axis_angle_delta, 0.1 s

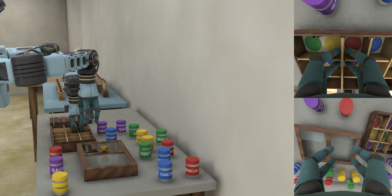R 381 -291 160, 0 0 -100, 0 100 0, 41, tips 19 -29 131, 19 29 131, -19 29 131, -19 -29 131. L 396 -17 36, 1 2 -100, -14 -99 -2, 13, tips 19 14 131, 19 -15 131, -19 -15 131, -19 14 131. Base. Camera 25 -1636 502, 39 90 -19, 91 -40 -1

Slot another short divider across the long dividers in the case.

right position: 0.0 0.0 0.0; rotation: -1.00 0.00 -0.10 0.1; gripper: 4.2; thumb: 0.0 0.0 0.0; index: 0.0 0.0 0.0; middle: 0.0 0.0 0.0; ring: 0.0 0.0 0.0
left position: 0.0 0.1 1.0; rotation: -1.00 0.08 -0.05 0.9; gripper: 1.3; thumb: 0.0 0.0 0.0; index: 0.0 0.0 0.0; middle: 0.0 0.0 0.0; ring: 0.0 0.1 0.0
